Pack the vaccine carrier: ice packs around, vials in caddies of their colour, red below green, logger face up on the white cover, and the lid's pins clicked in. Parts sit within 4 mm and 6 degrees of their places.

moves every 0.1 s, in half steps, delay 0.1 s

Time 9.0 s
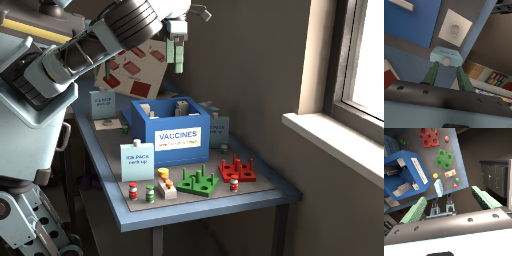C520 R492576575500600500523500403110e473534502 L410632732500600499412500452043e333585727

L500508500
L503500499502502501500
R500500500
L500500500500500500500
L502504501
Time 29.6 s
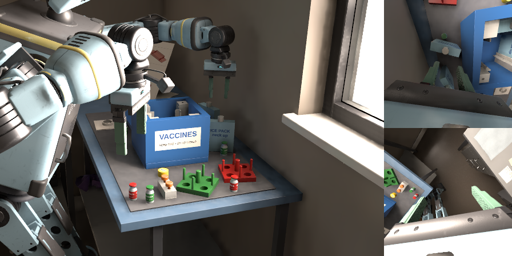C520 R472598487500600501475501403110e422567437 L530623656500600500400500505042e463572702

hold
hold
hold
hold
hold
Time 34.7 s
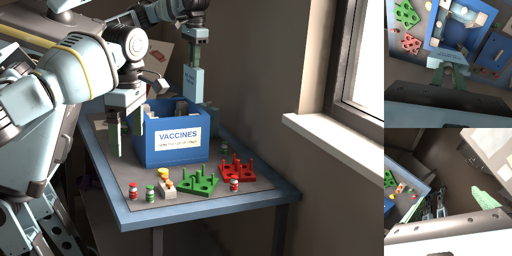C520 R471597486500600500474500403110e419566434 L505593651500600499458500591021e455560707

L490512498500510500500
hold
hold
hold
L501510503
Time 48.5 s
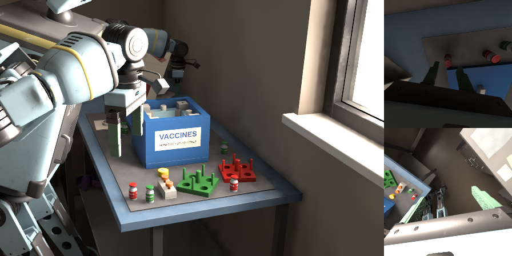C520 R471597486500600500474500403110e419567434 L489657763500600500502500400042e426580723

L502540501
L500538500
L500528500
L500514500
L500504500
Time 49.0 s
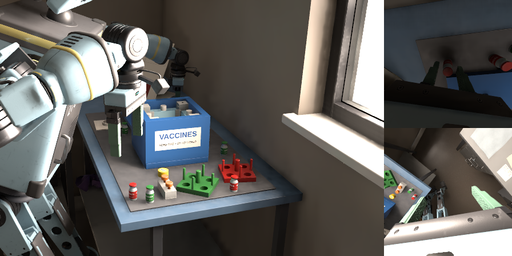C520 R471597486500600500474500403110e419567434 L489665763500600500502500400042e430583722

hold
L500500500500500500475
hold
hold
hold
hold
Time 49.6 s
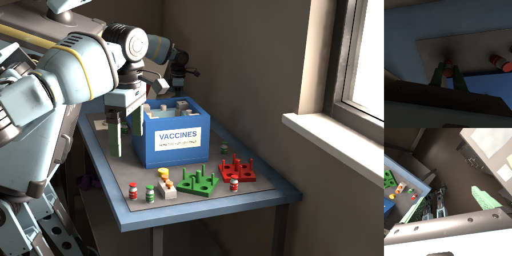C520 R471597486500600500474500403110e419567434 L489666763500600500502500400023e430583722

hold
L501496498500500500494
L501472496
L504446489
L511432464500498500500
L519430437500496500500
L525442418
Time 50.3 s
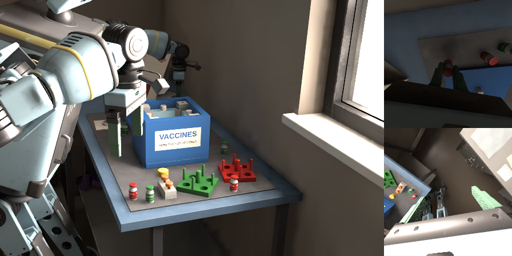C520 R471597486500600500474500403110e419567434 L490656759500600500502500400023e425580723

L529462406498496499500
L532480399
L531488396499496502500
L531494396499496502500e523492495
L534498395498496499500e530490494
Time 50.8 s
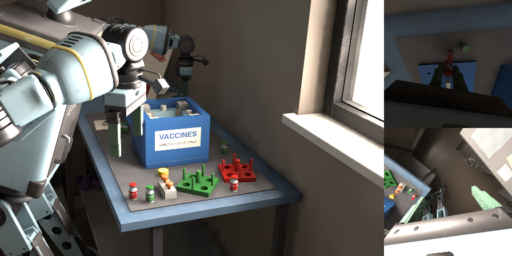C520 R471597486500600500474500403110e419567434 L498646734500600500506500400023e422578724

L534500395498496499500
L531504396500496500500
L533500397500496500500
L533500397498496499500
L531500396498496499500
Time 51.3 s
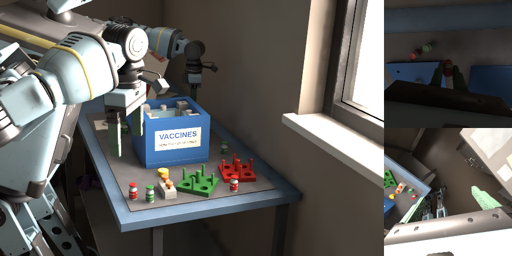C520 R471597486500600500474500403110e419567434 L507646705500600500509500400023e433576721

L532502394500496500500e561492473
L533500397500496500500
L533500397500496500500
L533500397500496500500
L533500397498496499500
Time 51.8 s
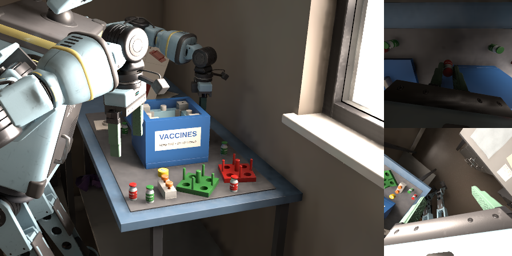C520 R471597486500600500474500403110e419567434 L516646676500600500514500401023e450576713

L533500397498496499500e566496447
L531500396500496500500e566494441
L533500397500496500500e564498434
L533502397500496500500e559502430
L533500397498496499500e557502425
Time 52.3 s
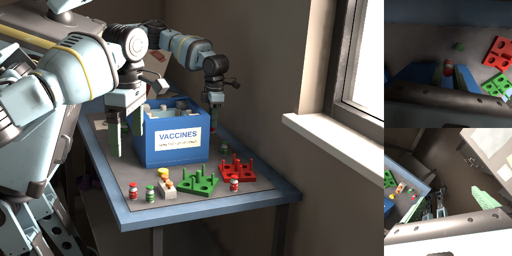C520 R471597486500600500474500403110e419567434 L525646647500600500517500402023e468575697

L531504396498496499500
L531504396501496498500
L532508401501496498500
L525512418
L517514440498498499500e522508444
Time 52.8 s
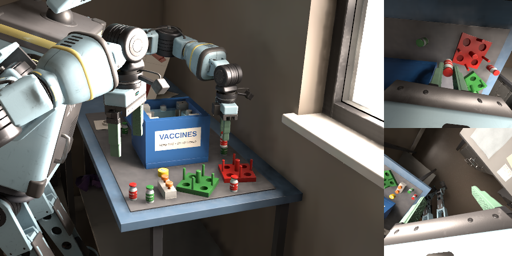C520 R471597486500600500474500403110e419566434 L534647619500600500521500402023e482577675

L511508470
L505502493
L500500500500500500500
hold
L500502500
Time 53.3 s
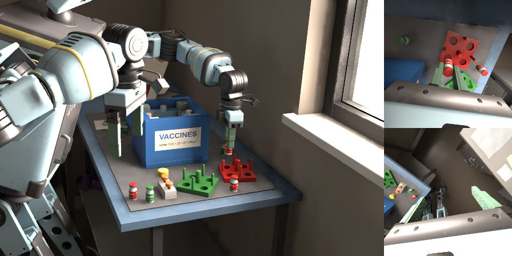C520 R471597486500600500474500403110e419567434 L536649611500600499522499403023e485579667

L499510502
L497520501
L496528501
L496534499
L498540499
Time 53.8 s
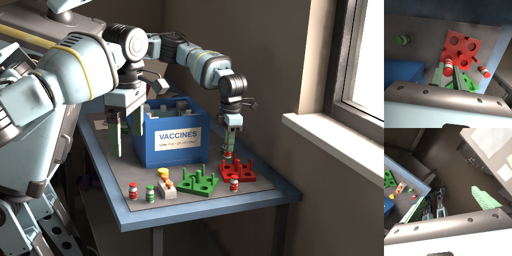C520 R471597486500600500474500403110e419567434 L536653611500600499522499403023e485581667

L500540500
L499534502
L500524500
L500520500
L500516500
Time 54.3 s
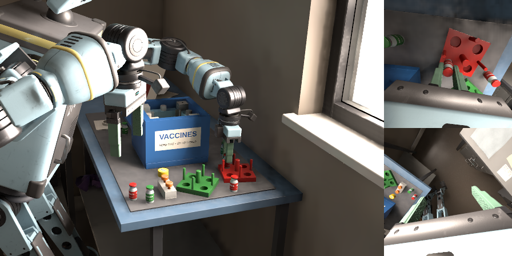C520 R471597486500600500474500403110e419567434 L535662611500600499522499403023e485586666

L500510500
hold
hold
L500502500500500500512
hold
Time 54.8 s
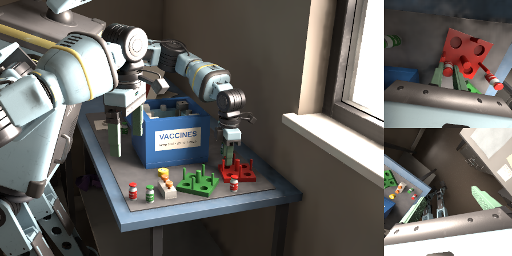C520 R471597486500600500474500403110e419567434 L535664611500600499522499403023e485587665

hold
hold
L498490499
L500470500e501478503
L501452503e502468507
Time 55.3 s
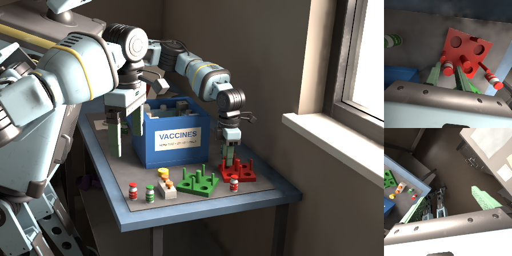C520 R471597486500600500474500403110e419567434 L535663611500600499522499403035e485587666

L499444508e498466516
L491446531500502500500
L486446563500506500500
L480460586500510500500
L476474596500510500500
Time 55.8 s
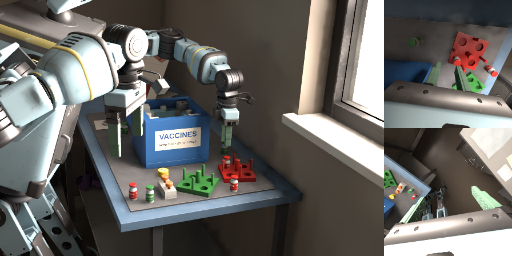C520 R471597486500600500474500403110e419567434 L533649620500600500519499402035e483578674

L475486597501510503503e456486574
L477494600501510503500e453488570
L477498600500510500500e450494569
L475502599500512500500e447500564
L477500600500512500500e445498559
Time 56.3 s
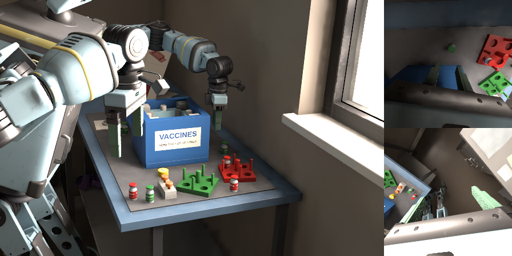C520 R471597486500600500474500403110e419567434 L526646648500600500509500400038e470575695

L477502600500510500500
L477504600502510501500
L477502600502510501500
L475504599500510500503
L475504599500510500500
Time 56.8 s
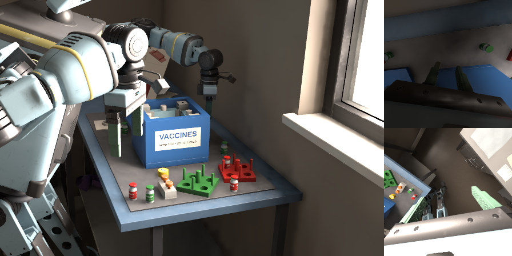C520 R471597486500600500474500403110e419566434 L520646676501600500499500400038e454576710

L477502600500510500500e451496529
L477502600500510500500
L477504600500510500500
L477508600502510501500
L477514598502510501500
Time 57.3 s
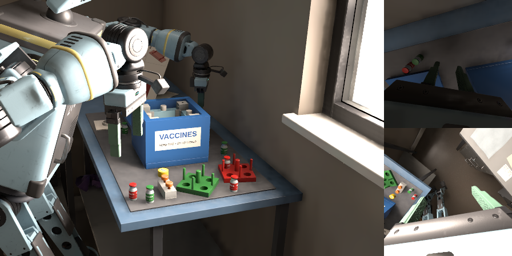C520 R471597486500600500474500403110e419566434 L513647703501600499489499401041e440576718

L475520597500510500500
L480526584500510500500
L485532558
L493528531500504500500
hold
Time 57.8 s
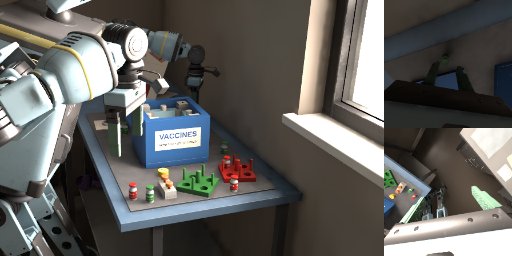C520 R471597486500600500474500403110e419566434 L508654725500600499482499402041e433579721

hold
hold
L500500500
L502506501
L502516501503498499500
L501526503
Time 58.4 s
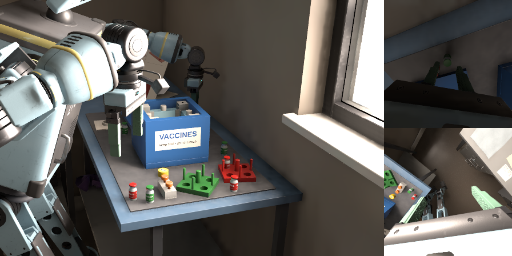C520 R471597486500600500474500403110e419566434 L508655725500600499481499402041e434579721

L501536503
L502538501e515504495
L500532500
L500518500
L497510501
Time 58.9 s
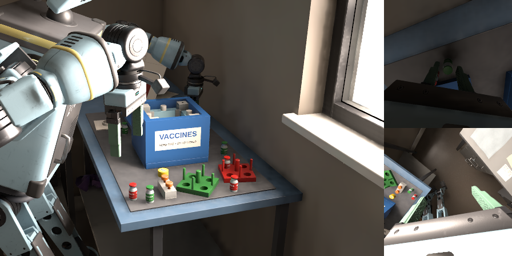C520 R471597486500600500474500403110e419566434 L509664726501600500482501402041e436581720

L500502500
hold
L500500500500500500477
L500500500
hold
hold
